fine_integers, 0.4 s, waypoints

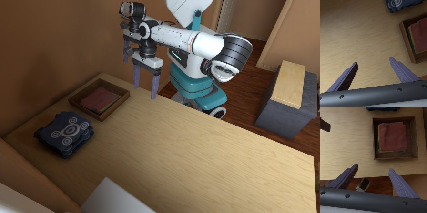R 375 -86 216, 25 11 -96, 39 -92 0, 98. L 393 158 213, 16 6 -98, 39 -92 1, 100. Base. Camera 565 711 690, -29 -64 -71, -91 41 0
37550,-8623,21596,-29911,-6143,-4212,9752,39314,15803,21253,-30381,-6238,-2689,9981,0,0,0

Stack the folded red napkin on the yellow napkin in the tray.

37579,-8589,21561,-29934,-6190,-4235,9931,39360,15827,21230,-30368,-6255,-2670,9981,0,4,-1
